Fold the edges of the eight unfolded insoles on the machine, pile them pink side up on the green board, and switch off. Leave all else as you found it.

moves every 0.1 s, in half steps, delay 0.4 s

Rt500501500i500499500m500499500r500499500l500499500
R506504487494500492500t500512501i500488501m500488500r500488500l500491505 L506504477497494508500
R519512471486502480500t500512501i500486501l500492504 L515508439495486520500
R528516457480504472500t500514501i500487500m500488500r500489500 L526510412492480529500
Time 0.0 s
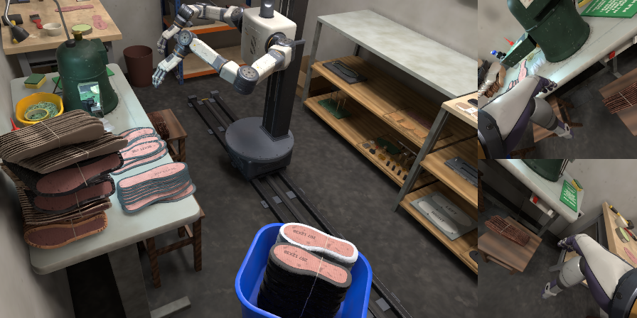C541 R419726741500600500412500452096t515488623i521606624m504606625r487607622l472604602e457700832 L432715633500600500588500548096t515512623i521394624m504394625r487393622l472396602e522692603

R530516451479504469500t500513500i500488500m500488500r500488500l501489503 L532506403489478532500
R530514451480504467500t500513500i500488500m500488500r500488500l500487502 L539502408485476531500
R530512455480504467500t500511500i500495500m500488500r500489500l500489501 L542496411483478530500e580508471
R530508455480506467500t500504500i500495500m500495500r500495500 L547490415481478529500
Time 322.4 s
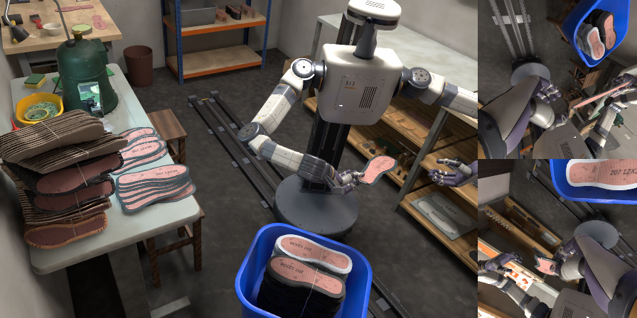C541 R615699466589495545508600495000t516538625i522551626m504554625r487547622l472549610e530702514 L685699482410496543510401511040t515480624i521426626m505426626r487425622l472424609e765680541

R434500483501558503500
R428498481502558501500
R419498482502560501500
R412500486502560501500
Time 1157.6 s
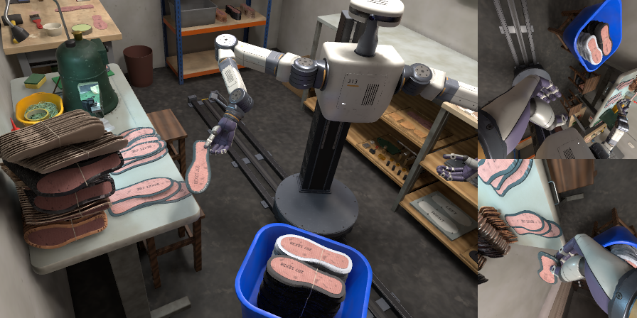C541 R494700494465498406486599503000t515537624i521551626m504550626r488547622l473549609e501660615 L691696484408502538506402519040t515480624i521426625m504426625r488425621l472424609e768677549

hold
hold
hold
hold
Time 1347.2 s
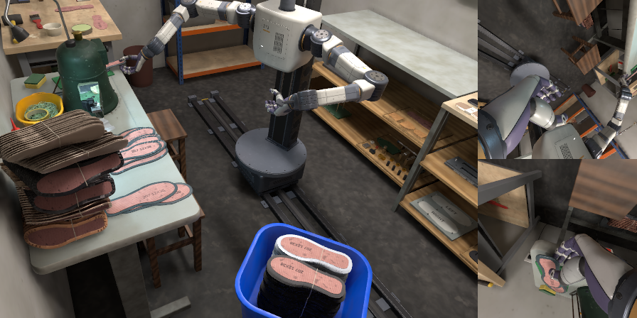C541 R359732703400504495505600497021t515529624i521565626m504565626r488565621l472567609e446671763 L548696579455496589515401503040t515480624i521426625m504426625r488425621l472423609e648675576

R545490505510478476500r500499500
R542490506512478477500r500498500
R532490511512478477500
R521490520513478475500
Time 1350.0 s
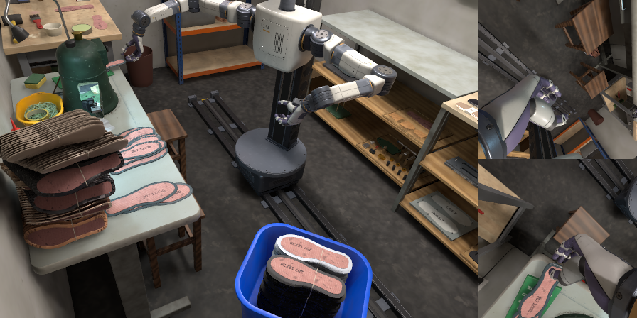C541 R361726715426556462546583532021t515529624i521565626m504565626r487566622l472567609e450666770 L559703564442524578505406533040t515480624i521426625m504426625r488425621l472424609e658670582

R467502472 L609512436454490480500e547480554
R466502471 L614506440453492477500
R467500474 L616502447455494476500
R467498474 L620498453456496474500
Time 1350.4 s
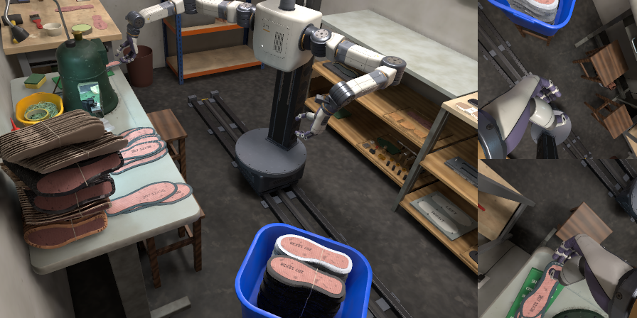C541 R354726710426556462546583532021t515529624i521565626m504565626r487566622l472567609e445666760 L581710545438558554488426566040t515480624i521426625m504426625r488425621l472424609e671662594

R469500474 L623496458457498472500
R471500475 L622492466457500470500e530474561
R476500477 L622490473460502469500e528474565
R496494492 L624486480461504467500e527478569
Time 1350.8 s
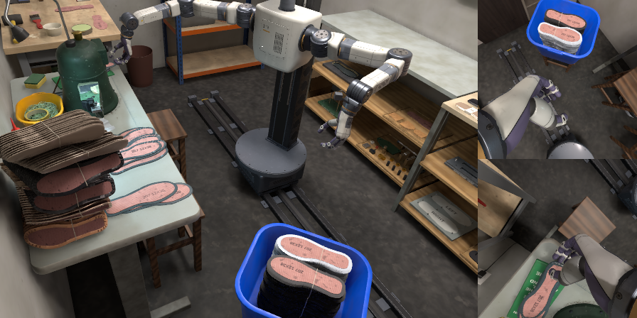C541 R348726705426556462546583532021t515529624i521565626m504565626r487566622l472567609e442668753 L602712534446578532476449583040t515480624i521426625m504426625r488425621l472424609e677659602

R521486507 L627486487461506465500
R546462520 L625484499464508464500
R562442522 L626484508465508460500
R578438519497500503500 L622486515466510457500
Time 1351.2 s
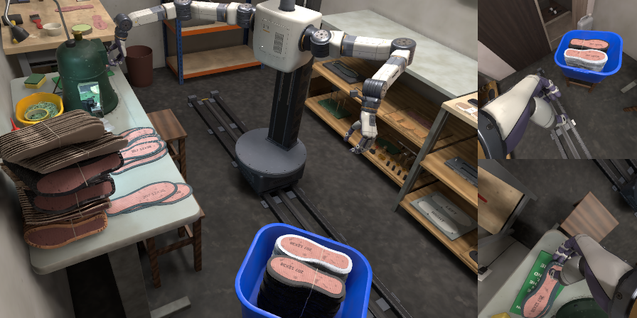C541 R342726700426556462546583533021t515529624i521565626m504565626r487566622l472567609e439669743 L627711525463593506469481593040t515480624i521426625m504426625r488425621l472424609e683653615

R592446515493498508500 L614490519471512456500e513494572
R603460515488494511500 L573496515483508471500
R609472515485494514500 L532500507
R612480514482492515500 L503500499499500497500
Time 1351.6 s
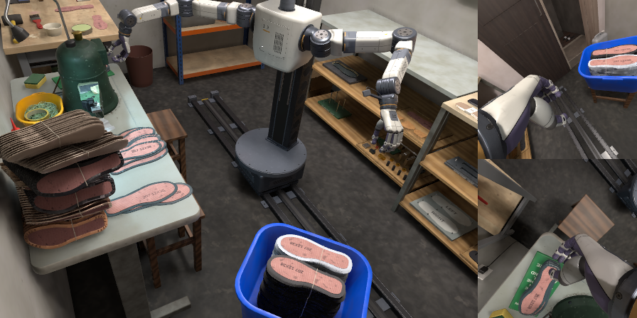C541 R351718703426556463546583532021t515529624i521565626m504565626r487566622l472567609e444665758 L656708523490598480474517595040t515480624i521426625m504426625r488425621l472424609e688646633

R613482510482492515500e583506590
R614480512482492515500e586510583 Le501504498
R606482512484494516500e582512569
R568488507 L500500500
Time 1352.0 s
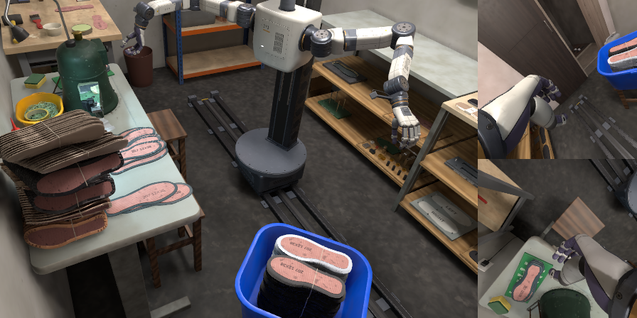C541 R371710706423546456538589526021t515529624i521565626m504565626r487566622l472567609e457665779 L670707525505595470483531594040t515480624i521426625m504426625r488425621l472424609e689647639

R527498501497496503500
hold
R498502499
hold
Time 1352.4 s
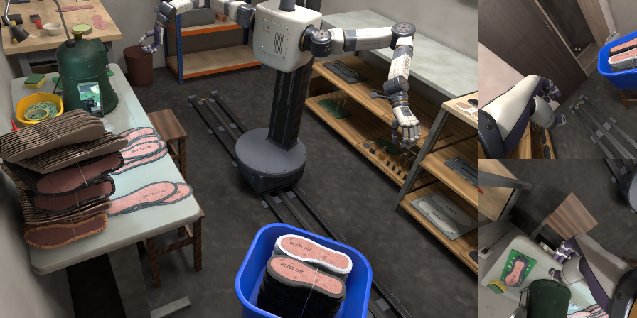C541 R393705708420531448526595517021t515529624i521565626m504565626r487566622l472567609e472667792 L670707525506595470483531594040t515480624i521426625m504426625r488425621l472424609e689648639

hold
hold
hold
hold
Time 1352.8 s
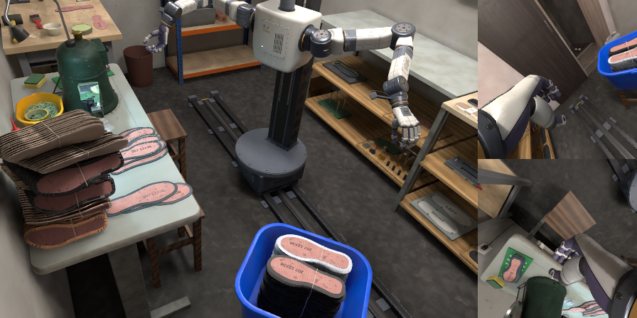C541 R394705708421531447526595517021t515529624i521565626m504565626r487566622l472567609e472667793 L669707525506595470483531594040t515480624i521426625m504426625r488425621l472424609e689648639

hold
hold
hold
hold
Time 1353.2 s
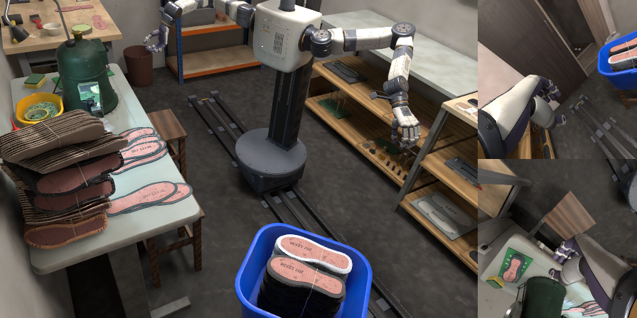C541 R394705708421531447526595517021t515529624i521565626m504565626r487566622l472567609e472667793 L669707525506595470483531594040t515480624i521426625m504426625r488425621l472424609e689648639

hold
hold
hold
hold
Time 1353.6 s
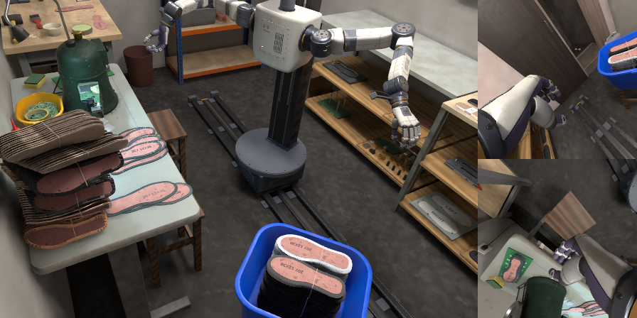C541 R394705708421531447526595517021t515529624i521565626m504565626r487566622l472567609e472667793 L669707525506595470483531594040t515480624i521426625m504426625r488425621l472424609e689648639

hold
hold
hold
hold
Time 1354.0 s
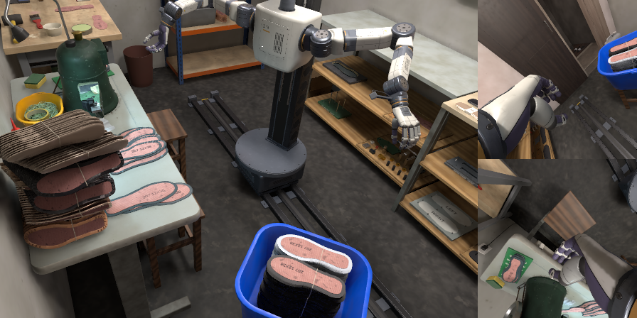C541 R394705708421531447526595517021t515529624i521565626m504565626r487566622l472567609e472667793 L669707525506595470483531594040t515480624i521426625m504426625r488425621l472424609e689648639

hold
hold
B501501497
B501503491
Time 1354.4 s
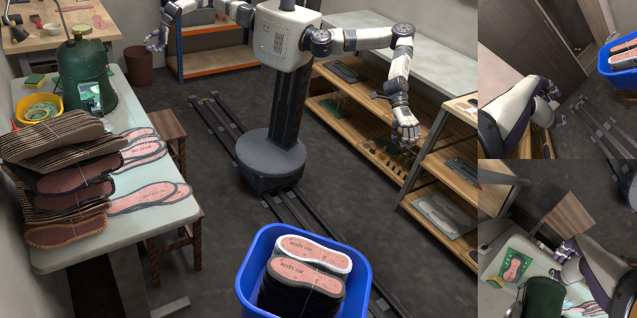C541 R394705708421531447526595517021t515529624i521565626m504565626r487566622l472567609e472667793 L669707525506595470483531594040t515480624i521426625m504426625r488425621l472424609e689648639

B502507482
B504510474
B505513466
B505515460
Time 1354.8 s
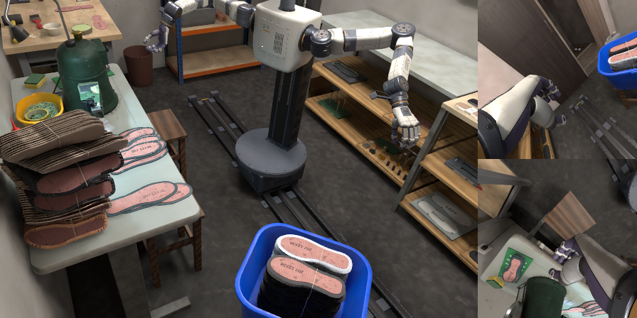C541 R394705709421531448526595517021t515529624i521565626m504565626r487566622l472567609e474667793 L668707524506595470483531594040t515480624i521426625m504426625r488425621l472424609e689648637

B506519452
B506522446
B506525440
B505528434
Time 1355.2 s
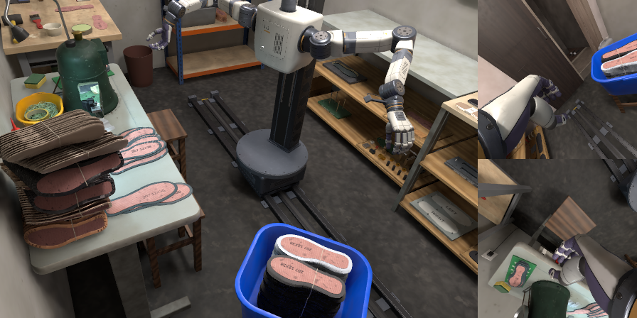C541 R398705719417531454527595515021t515529624i521565626m504565626r487566622l472567609e486667798 L656707513503595470491531595040t515480624i521426625m504426625r488425621l472424609e685648622

B504532428
B503534426
B502537422
B499538419
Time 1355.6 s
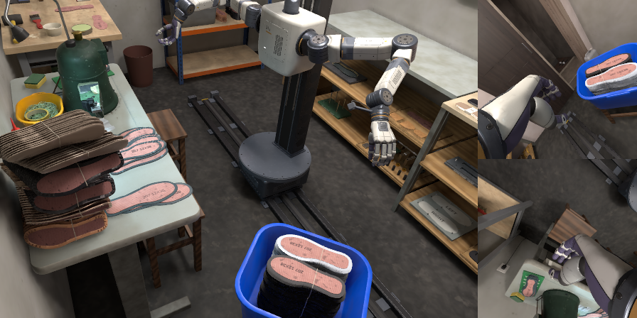C541 R409705740410531469529595510021t515529624i521565626m504565626r487566622l472567609e510667803 L629707494498595469507531595040t515480624i521426625m504426625r488425621l472424609e676648595

B496539417
B494540416
B492540416
B490539416
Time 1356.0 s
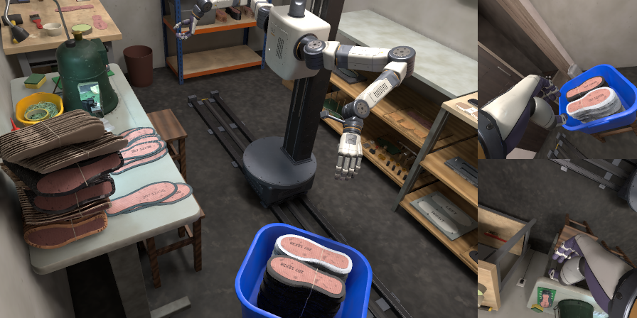C541 R429705761406531487531595504021t515529624i521565626m504565626r487566622l472567609e537667803 L597707477492595470525531592040t515480624i521426625m504426625r488425621l472424609e664648570

B487537417
B485536417
B484533421
B483530425
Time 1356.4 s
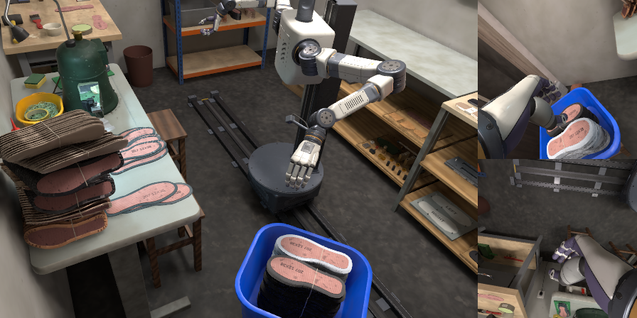C541 R464705783406531511531595496021t515529624i521565626m504565626r487566622l472567609e579667797 L556707466485595473547531583040t515480624i521426625m504426625r488425621l472424609e644647540

B482527428
B482524433
B483521438
B484518444
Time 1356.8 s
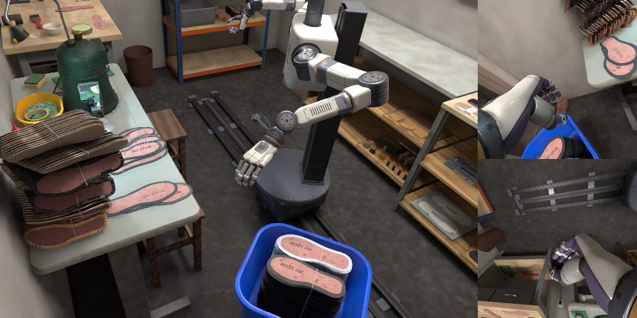C541 R505705797411531533529595489021t515529624i521565626m504565626r487566622l472567609e620667783 L518707467479595478566530569040t515480624i521426625m504426625r488425621l472424609e622647517

B486514452
B488512458
B490509465
B492506473
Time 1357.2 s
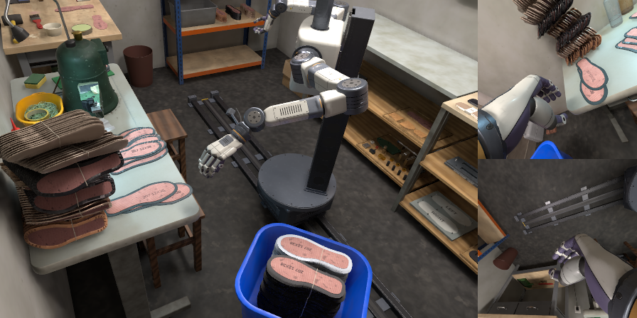C541 R544705802419531550526595484021t515529624i521565626m504565626r487566622l472567609e653667765 L490707476475595482578531554040t515480624i521426625m504426625r488425621l472424609e602647505

B494504481
B497503489
hold
hold
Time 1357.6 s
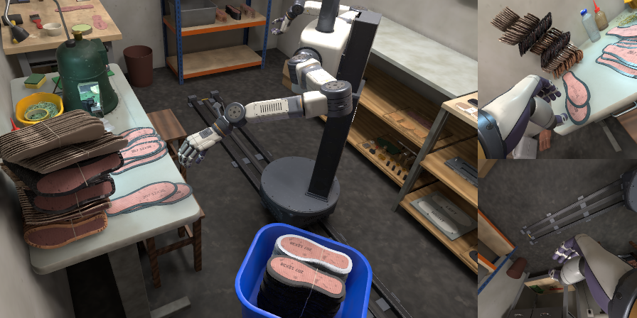C541 R572705802427531561524595480021t515529624i521565626m504565626r487566622l472567609e676667750 L473707487473595486585531543040t515480624i521426625m504426625r488425621l472424609e587648500

hold
hold
hold
hold
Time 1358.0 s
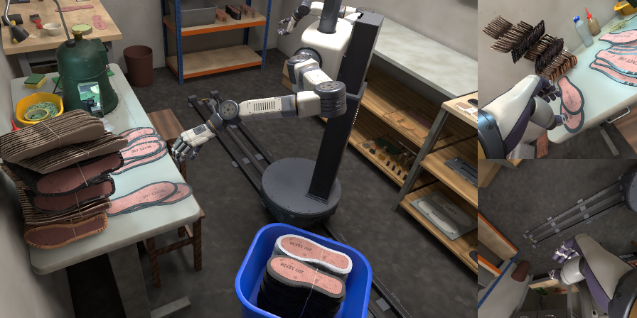C541 R577705802429531563523595479021t515529624i521565626m504565626r487566622l472567609e679667748 L470707490472595487586531541040t515480624i521426625m504426625r488425621l472424609e585648500

hold
hold
hold
hold
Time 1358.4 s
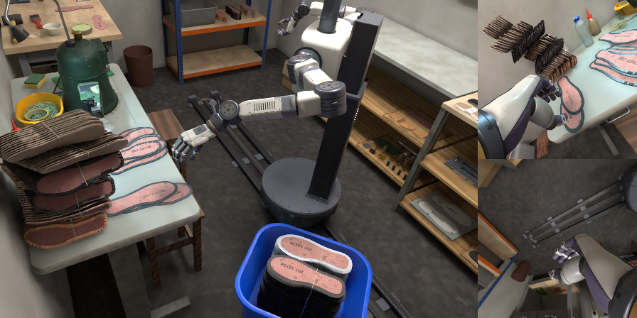C541 R577705802429531563523595479021t515529624i521565626m504565626r487566622l472567609e679667748 L470707490472595487586531541040t515480624i521426625m504426625r488425621l472424609e585648500

hold
hold
hold
hold
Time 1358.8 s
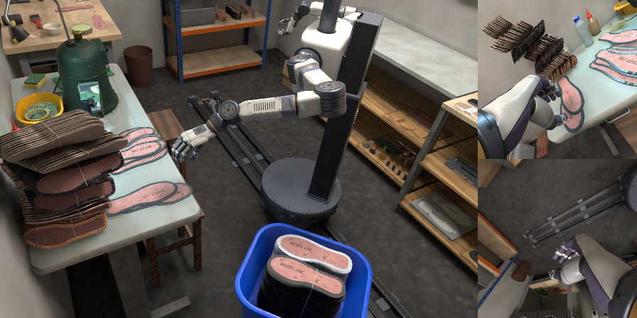C541 R577705802429531563523595479021t515529624i521565626m504565626r487566622l472567609e679667748 L470707490472595487586531541040t515480624i521426625m504426625r488425621l472424609e585648500

hold
Lt501500500i500499500
Lt521489500i500485500m500492502r499498501
Lt544469490i502464495m499473504r499486502l498494500
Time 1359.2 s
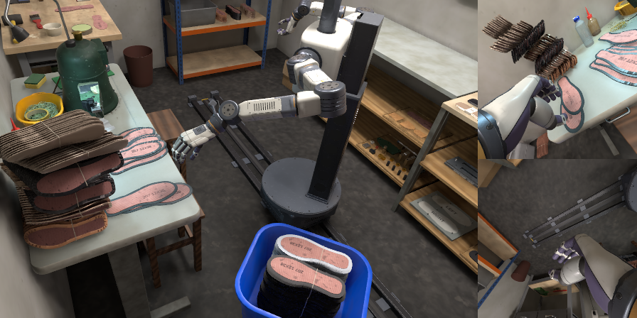C541 R577705802429531563523595479021t515529624i521565626m504565626r487566622l472567609e679667748 L470707490472595487586531541040t515480624i521426625m504426625r488425621l472424609e585648500

Lt550449473i504447483m500441492r497463498l495484497
Lt529438459i504453477m500440482r496448487l490466486
Lt497444458i503469478m501452473r496449476l491465482
Lt485466475l494473481
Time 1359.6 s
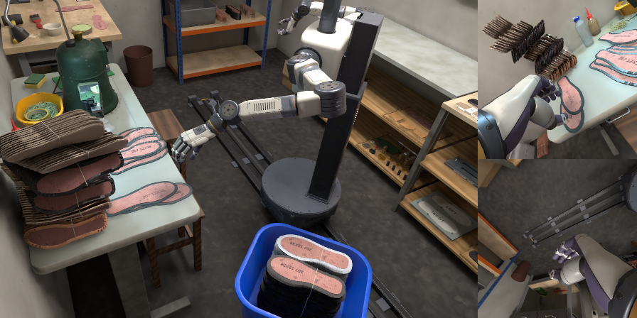C541 R577705802429531563523595479021t515529624i521565626m504565626r487566622l472567609e679667748 L470707490472595487586531541041t521478625i521422625m504424625r488425621l472424609e585648500

Lt494490492i501496497m500495495r499491492l499493494
Lt497501503i501505505m500517513r500505504l500501500
Lt494509512i502515513m500566523r502533518l501513509
Lt485515516i503519515m501602490r505583507l507551510
